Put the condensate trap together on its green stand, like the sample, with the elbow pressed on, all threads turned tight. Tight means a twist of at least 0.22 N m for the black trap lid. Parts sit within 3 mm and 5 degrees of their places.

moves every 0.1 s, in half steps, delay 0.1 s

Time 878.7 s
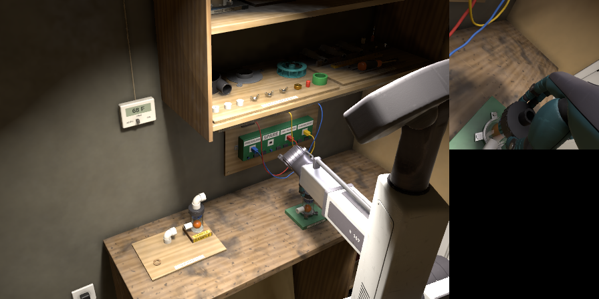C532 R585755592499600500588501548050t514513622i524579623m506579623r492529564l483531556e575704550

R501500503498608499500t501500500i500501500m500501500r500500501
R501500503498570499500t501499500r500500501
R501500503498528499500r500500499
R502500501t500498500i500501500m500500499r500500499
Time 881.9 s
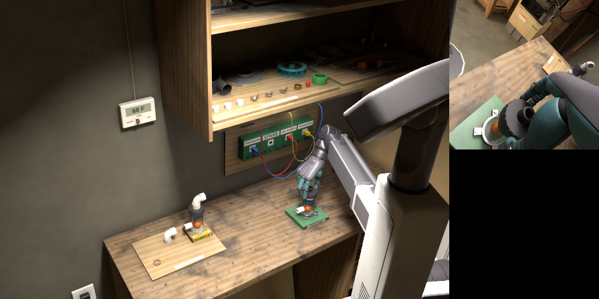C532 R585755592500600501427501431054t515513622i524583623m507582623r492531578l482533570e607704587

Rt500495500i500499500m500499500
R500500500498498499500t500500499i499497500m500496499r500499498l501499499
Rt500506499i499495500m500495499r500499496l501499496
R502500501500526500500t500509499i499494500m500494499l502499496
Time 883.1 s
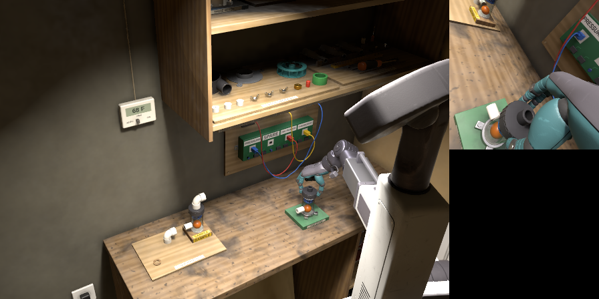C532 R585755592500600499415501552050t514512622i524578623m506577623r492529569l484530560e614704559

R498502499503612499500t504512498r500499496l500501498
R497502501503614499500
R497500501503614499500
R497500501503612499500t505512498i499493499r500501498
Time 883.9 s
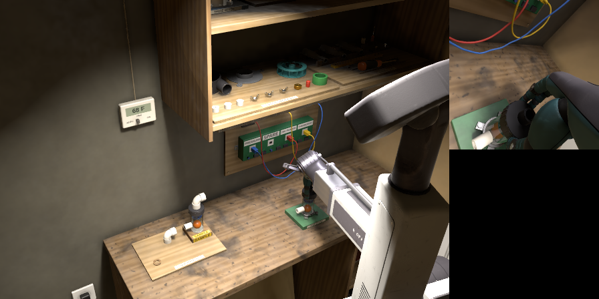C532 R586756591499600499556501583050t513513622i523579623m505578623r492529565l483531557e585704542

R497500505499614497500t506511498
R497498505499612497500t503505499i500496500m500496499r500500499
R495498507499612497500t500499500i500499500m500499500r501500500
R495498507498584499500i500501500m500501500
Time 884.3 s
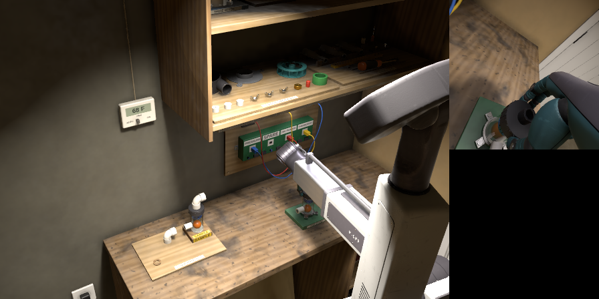C532 R586756591499600500599501517051t513514622i523580623m505580623r492529565l483531557e570705557

R498498506498542499500t501498500
Rt500498500
Rt500497500i500501500m500499500r499500500
Rt500495500i500505500m500503499r499500501l500500502
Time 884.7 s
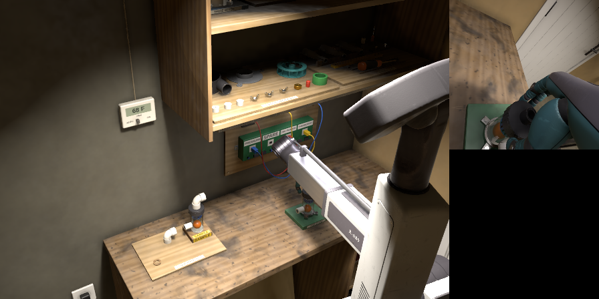C532 R585756592500600500599500488055t513512622i523581623m506583624r493529565l483531557e567705568

Rt501493500i500509500m500508499r499501505l499500506
Rt502495500m501508499r499501506l499500505
Ri500504500m501505500l500501509
R502500501t501500500m501501500r500501503l500501505
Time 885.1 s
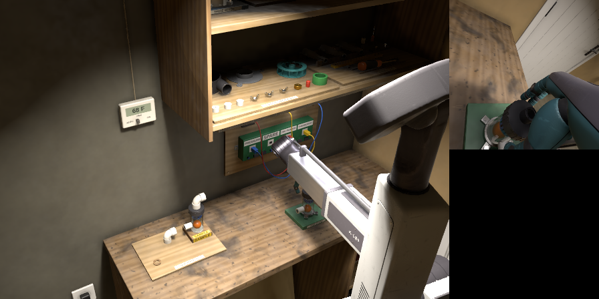C532 R585756592500600500599500488070t514505622i524590623m506590623r492530570l482531562e567705568

Ri500499500m500499500r500501503l500502504
R500500500500494500500r500501503l500501502
R500500500500456500500r499501503l500501503
R502500501499414502500r499501503
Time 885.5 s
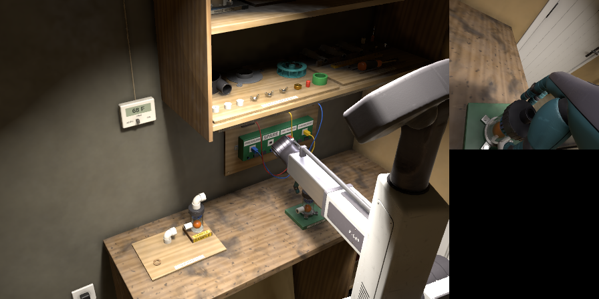C532 R585756592500600500600500493069t515505622i523589623m506590623r492531575l482532566e567705568

R503500499500392500500
R501500498500386500500l500500502
R500500500500384500500r500500501
R502500501500384500500
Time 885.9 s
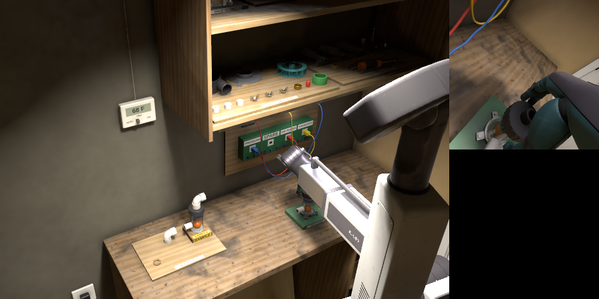C532 R585756592500600499577501564069t515505622i524589623m506590623r491532577l482532569e574705551

R503500499502384501500
R501500498501384503500l501500501
R501500498501384503500
R502498501501386503500
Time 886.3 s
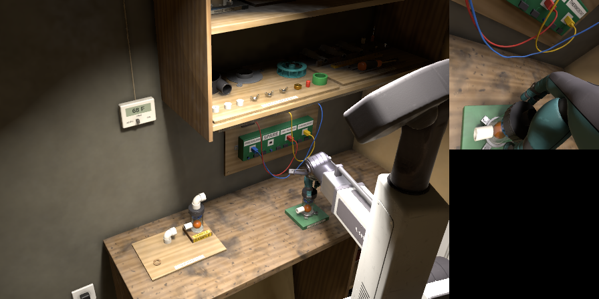C532 R584756591501600498505502600069t515506622i524589623m506590623r491532578l482532570e591704540

R503498502501386503500l500500501
R503498502501384503500
R503500502501384503500
R501498503499384504500
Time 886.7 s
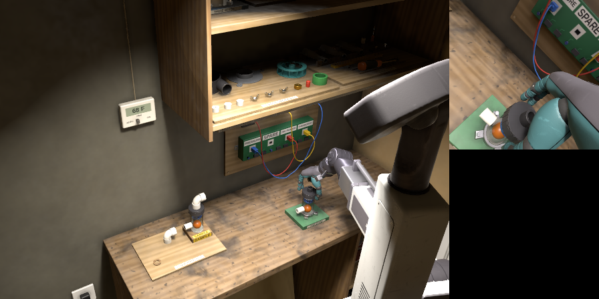C532 R585756591502600500430501572069t515506622i524589623m506590623r491532578l482532570e608704547

R501498503498384503500
R502498501498384503500t500501500i500497500m500498500
R503498502497386501500t500505500i500493500m500495500
R503498502497390501500t500508500i500490500m500492500
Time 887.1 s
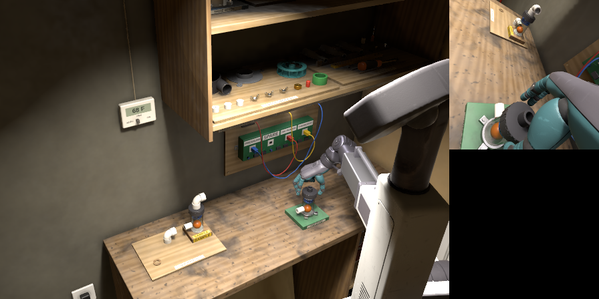C532 R585756591501600501400501497067t515506622i524588623m506589623r491532578l482532570e614704568

R501498503496426502500t500511500i500493500m500490500
R502500501496468502500t500509500i500494500m500495500
Rt500496500m500495500
R500500500500496500500t500498500m500499500
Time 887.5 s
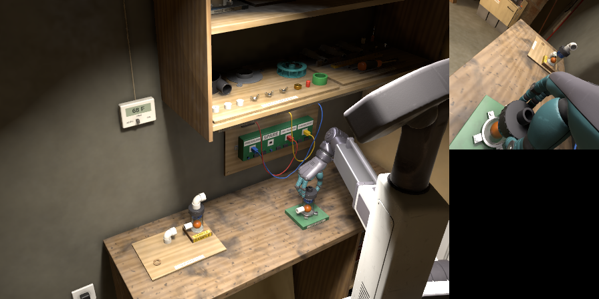C532 R585756591500600500410500455053t515512622i523580623m506580623r491532578l482532570e611704582

Rt500504499i500496500m500497499r500499497l501500499
R502500501500504500500t500511499i500494500m500496499r500499496l502499496
R502500501500542500500i500494500
R500500500500584500500t501512498i499490499m500493499r500499496l502499496
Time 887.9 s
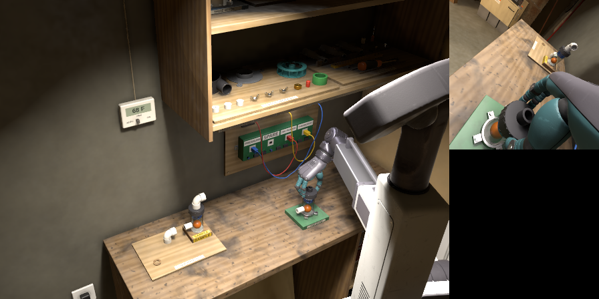C532 R585756592500600500409500458051t515512622i524578623m506578622r491531576l482531568e611704582

R500500500500608500500t501512498i499490499r500499496l502499496
R500502500500614500500t502513498r500499496l501499496
R500502500502616501500t503513498r500499496l501499496
R498502499503616499500t504513498r500499496l501500497
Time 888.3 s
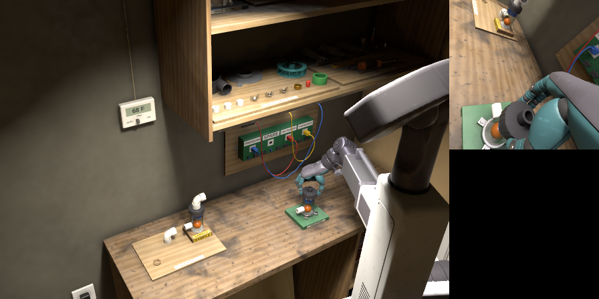C532 R585756592501600499405501532050t513512622i524577623m506577622r491530573l484530563e615704564

R498502499503616499500t505513498r500499496l501500497
R498502499503616499500r500499496
R498502499503616499500
R497500501503616499500t506512498m500493499r500500496l500501499
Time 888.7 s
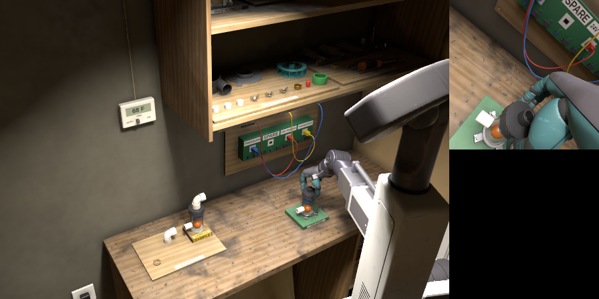C532 R585756592500600499460501592050t513512622i524577623m506578623r492529569l484530559e606704545

R496500499503616499500
R496500499501616498500t507512498r500500496l500501499
R496500502501618498500
R496500502501618498500
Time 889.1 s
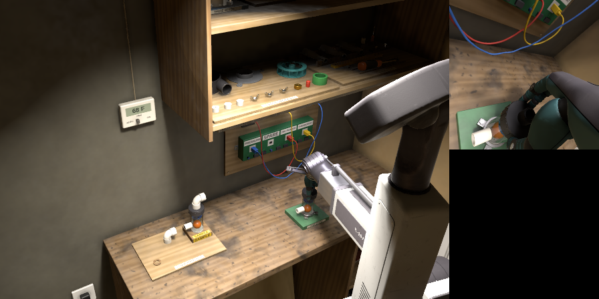C532 R586756592499600499541501591050t513513622i524578623m506579623r492529566l483531557e589705541

R495500504501616498500t507511498i499489499m500491498r500500497
R495500504501616498500t505509499i499491500m500493499r500500498
R495500504498616499500t502503500i500497500m500497500r500500499
R495498504498612499500t499500500i501500500m500501500r500500501
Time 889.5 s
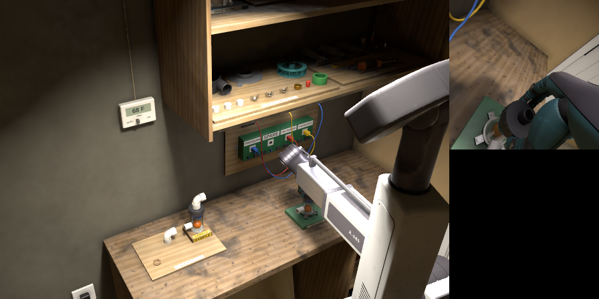C532 R586756591499600501595500531050t514513622i524579623m506579623r492529565l483531556e572705553

R494498505498574499500t500499500i500500499
R497500505498530499500t500498500
Ri499499500m500498500
Rt500496500i499501501m500499500
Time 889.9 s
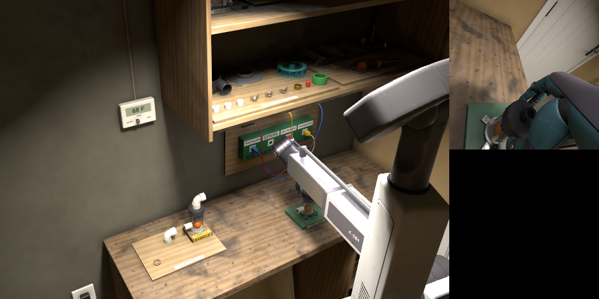C532 R585756592500600500599500488055t514512622i524582622m506583623r492529566l483531557e567705568

Rt500494500i500505501m500504500r500500503l500500502
Rt501493500i500509500m500507499r500500505l499500508
R500500500t501496500m500507499r500500505l499500506
Ri500503500m500504500l499501509
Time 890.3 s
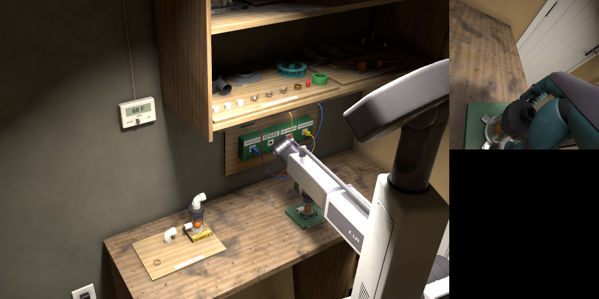C532 R585756592500600500599500489067t514506622i524588623m506588623r492529570l483531561e567705568

Rm500501500r500501503l500501506
Rm500499500r500501503l500501506
R503500502500474500500r500501503
R503500502500430500500r499501502
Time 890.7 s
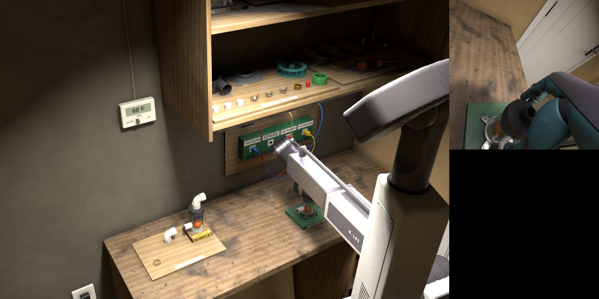C532 R585756592500600500600500490070t514505622i524590623m506590623r492530575l482531568e567705568

R503500499500398500500r499501502l500501502
R501500498500388500500l500501502
R500500500500386500500r500501501
R500500500500384500500
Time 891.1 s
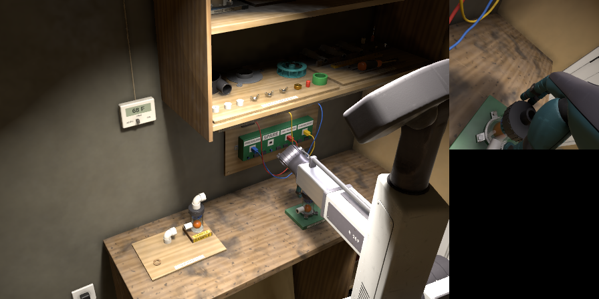C532 R585756592500600499582501557070t514505622i524590623m506590623r491531578l482532570e573705552

R503500499500384500500
R501500498502384501500
R500500500501384503500
R502500501501384503500
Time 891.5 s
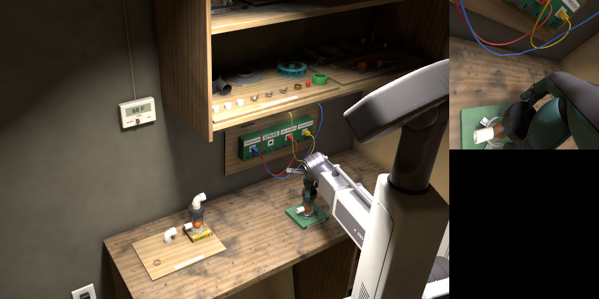C532 R584756591501600499513501599070t514505622i524590623m506590623r491531578l482532570e589705540

R503500502501384503500
R503498502501384503500
R502498501501384503500
R502498501499384504500
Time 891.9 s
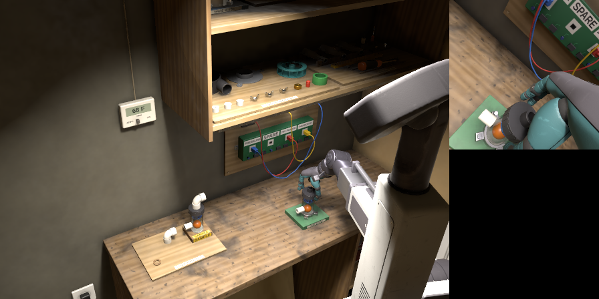C532 R585756591501600500436501577070t514505622i524590623m506590623r491531578l482532570e607705546

R502500501498384503500
R503500502499384502500
R503498502499386502500t501503500i500498500m500496500
R503498502497386501500t501507500i500494500m500493500
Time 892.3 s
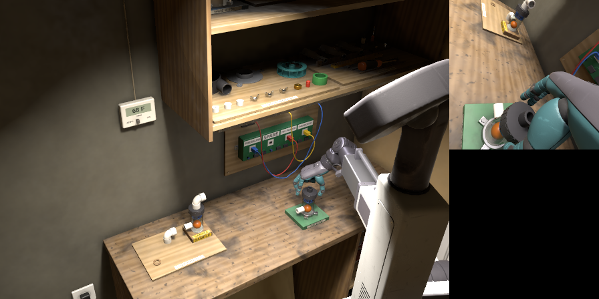C532 R585756591501600501400501505070t514505622i524590623m506590623r491531578l482532570e614705565

R501498503496408502500t500510500i500491500m500490500
R501498503496452502500t500510500i500490500m500493500
R502500501497484501500t500498500i500494500m500495500
Ri500499500m500499500
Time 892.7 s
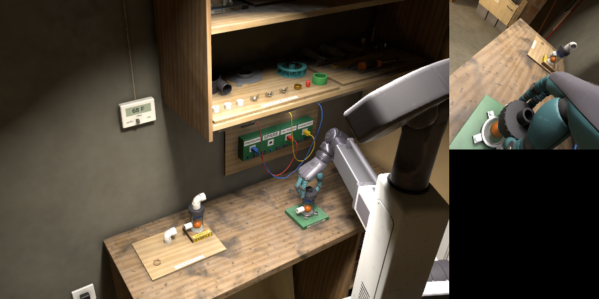C532 R585756592500600500410500456053t516512623i524580623m506580623r491531578l482532570e611705582

R500500500498498499500t500502499i500499500m500498500r500499498l501500499
Rt500510499i499494500m500494499r500499496l501499496
R502500501500524500500t500513499i499492500m500493499l502499496
R500500500500568500500t500512499r500499496l502499496
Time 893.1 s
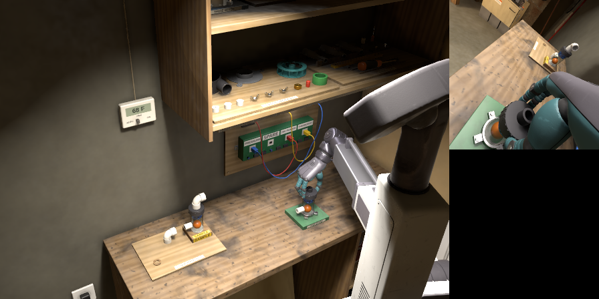C532 R585756591500600500410500456051t515512622i524578623m506578623r492531576l482532568e610705582

R500500500500602500500t500513498i499492499m500493499r500499496l502500496
R500500500502614501500t501514498r500499496l501499496
R500502500503616499500t503514498r500499496l501499496
R498502499503616499500r500499496l501499496
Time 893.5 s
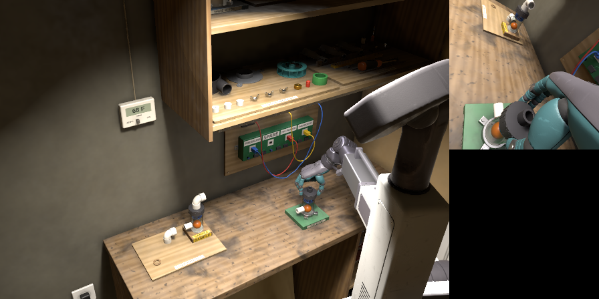C532 R585756592500600499403501525050t513512622i524577623m506577623r492530572l483531563e615705566

R498500499502616501500
R498502499502616501500t505513498r500499496l500500497
R498502499503616499500
R497500501504614498500t506513498m500492498r500499496
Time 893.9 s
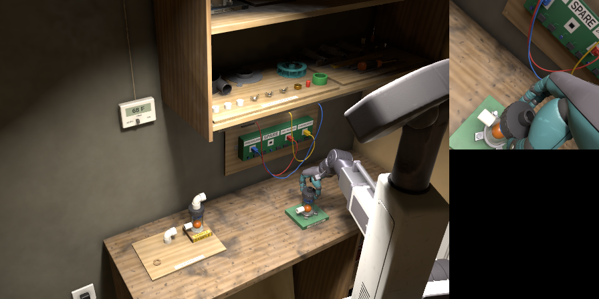C532 R585756592500600499453501588050t513513622i523578623m506578623r492528568l484530559e608705546

R497500501503616499500t506512498i500491500r500500496l500501499
R497500501501616498500
R496500502501616498500
R496500502501616498500
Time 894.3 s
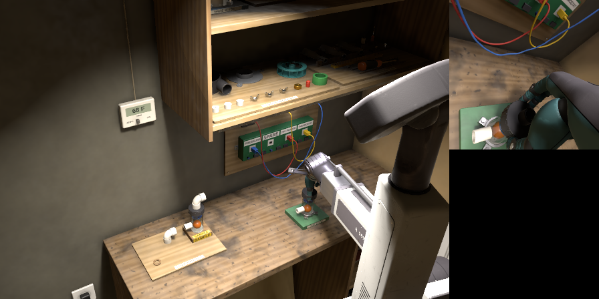C532 R585756592499600499533501594050t513513622i524579623m506579623r492528565l483531557e591705540

R496500502501616498500
R496500502499616497500t507511498i499490499m500490498r500501498
R495500504499616497500t503506499i499495499m500495499r500500499
R495498504498616499500t499500500i500499500m500499500r500500501
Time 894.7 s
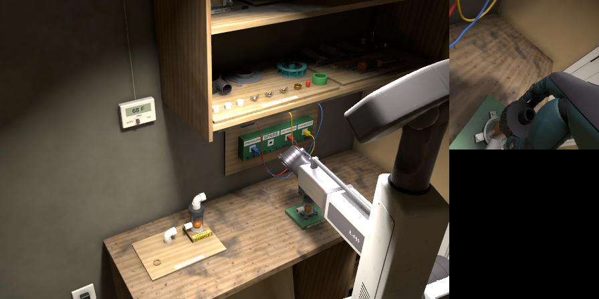C532 R586757591499600500592501539050t514514622i524579623m506579623r492529565l483531557e574705551

R495498504498592499500t499499500i500500501m500501500r500500501
R497498505498548499500t500498500i500500501
Rt500498500i500499500m500499499
Rt500498500i500499500r500500499
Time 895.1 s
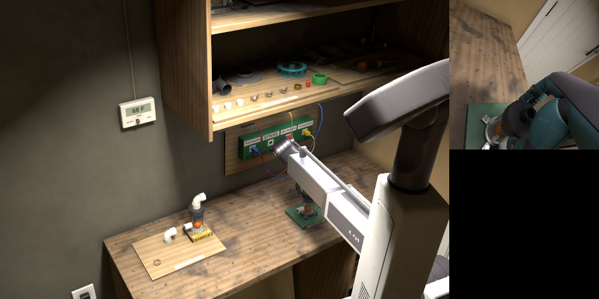C532 R585756592500600501599500488055t513513622i524583624m506583623r492529566l483531557e567705568

Rt500495500i500502500m500502500r499500500
R500500500t501493500i499508499m500507500r499501506l499501504
Ri499510499m500508500l499500506
Rt502497500i499509499m500505500l500501510
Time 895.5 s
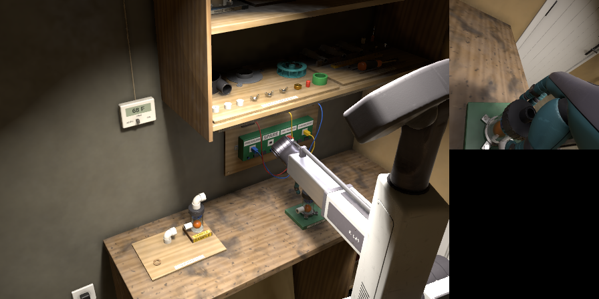C532 R585756592500600500599500488065t513507622i524587623m506588623r492529569l482531559e567705568

R502500501500484500500i500502500m500501500r500502507l500501507
R502500501500442500500i500498500r500501503
R502500501500406500500m500499500r500501503
R503500499500390500500i500498501r500501502l500500504
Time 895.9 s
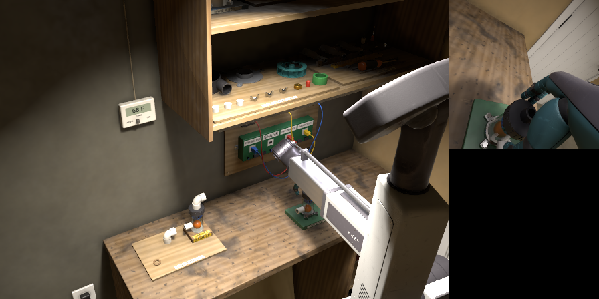C532 R585757592500600500599500515070t515505622i524591622m506590623r491531575l482532567e568705564

R500500500500388500500l500500504
R500500500500388500500
R500500500500388500500
R503500499500388500500
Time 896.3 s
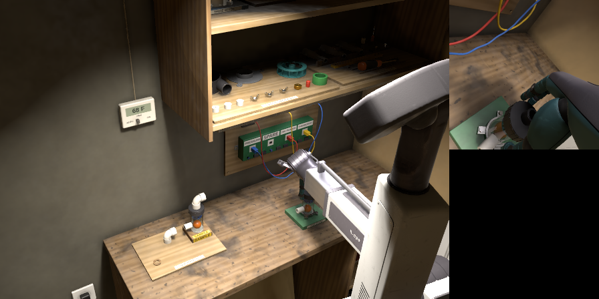C532 R584757592500600499558501581069t515505622i524590623m506590623r491532578l482532570e578705546

R503500499501386503500
R503500499501386503500
R503500502501388503500
R503500502501388503500
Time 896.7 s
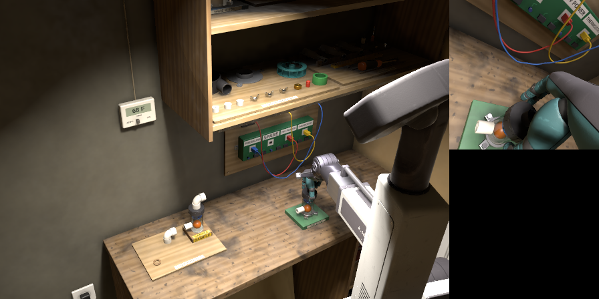C532 R584757591501600499481501598069t515505622i524590623m506590623r491532578l482532570e597705540

R502500501501388503500
R502498501501386503500
R502498501498386503500
R502498504498388503500
